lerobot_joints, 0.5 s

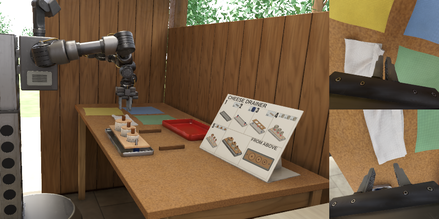R joints 104 14 -114 100 -67 10 -94, 513 -115 112, 0 0 -100, 100 0 0, 47. L joints 96 4 -120 70 -64 15 67, 602 100 53, 0 0 -100, 100 -1 0, 7. Torso joints 717. Base. Camera 21 -1816 458, 40 90 -19, 92 -39 6
{"right_j1.pos": 104.1, "right_j2.pos": 13.7, "right_j3.pos": -114.5, "right_j4.pos": 100.2, "right_j5.pos": -67.1, "right_j6.pos": 9.7, "right_j7.pos": -94.5, "right_grip.pos": 43, "left_j1.pos": 95.9, "left_j2.pos": 4.4, "left_j3.pos": -119.9, "left_j4.pos": 69.7, "left_j5.pos": -63.8, "left_j6.pos": 15.2, "left_j7.pos": 67.0, "left_grip.pos": 6, "t1.pos": 717.0, "forward.pos": 0.0, "left.pos": 0.0, "turn_left.pos": 0.0}

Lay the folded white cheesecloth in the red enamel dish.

{"right_j1.pos": 104.5, "right_j2.pos": 13.8, "right_j3.pos": -114.3, "right_j4.pos": 100.3, "right_j5.pos": -67.3, "right_j6.pos": 10.1, "right_j7.pos": -94.4, "right_grip.pos": 43, "left_j1.pos": 100.1, "left_j2.pos": 8.1, "left_j3.pos": -117.7, "left_j4.pos": 82.8, "left_j5.pos": -65.1, "left_j6.pos": 13.0, "left_j7.pos": 74.8, "left_grip.pos": 24, "t1.pos": 713.0, "forward.pos": 0.0, "left.pos": 0.0, "turn_left.pos": 0.0}
